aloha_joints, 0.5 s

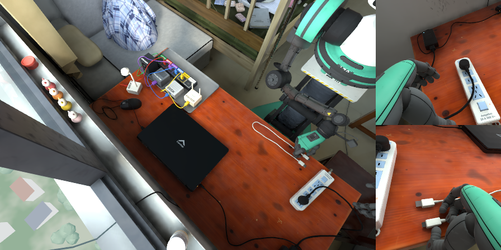R joints 34 -1 -71 102 -19 -102 107, 398 136 -4, 21 31 -93, 84 -55 0, 15, tips 17 26 105, 17 68 107, 6 44 74, -10 40 66, -21 39 60. L joints 125 102 -117 122 -92 48 -152, 455 333 143, 2 -37 -93, -100 -1 -1, 80, tips 15 1 124, 21 -94 125, 4 -95 125, -13 -95 122, -28 -95 106. Torso joints 209. Base. Camera 920 -56 878, -26 -31 -91, -72 70 -3
[2.176, 1.776, -2.049, 2.135, -1.612, 0.832, -2.652, 0.84, 0.015, 0.001, 0.124, 0.021, -0.094, 0.125, 0.004, -0.095, 0.125, -0.013, -0.095, 0.122, -0.028, -0.095, 0.106, 0.601, -0.020, -1.248, 1.784, -0.327, -1.774, 1.868, 0.16, 0.017, 0.026, 0.105, 0.017, 0.068, 0.107, 0.006, 0.044, 0.074, -0.010, 0.040, 0.066, -0.021, 0.039, 0.060, 0.209, 0.000, 0.000, 0.000]

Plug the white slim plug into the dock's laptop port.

[2.176, 1.772, -2.050, 2.128, -1.608, 0.831, -2.656, 0.84, 0.015, 0.001, 0.124, 0.021, -0.095, 0.125, 0.004, -0.094, 0.125, -0.013, -0.096, 0.122, -0.028, -0.095, 0.107, 0.595, -0.020, -1.253, 1.759, -0.332, -1.757, 1.878, 0.24, 0.016, 0.020, 0.109, 0.016, 0.072, 0.110, 0.006, 0.044, 0.074, -0.010, 0.040, 0.066, -0.021, 0.039, 0.060, 0.209, 0.000, 0.000, 0.000]
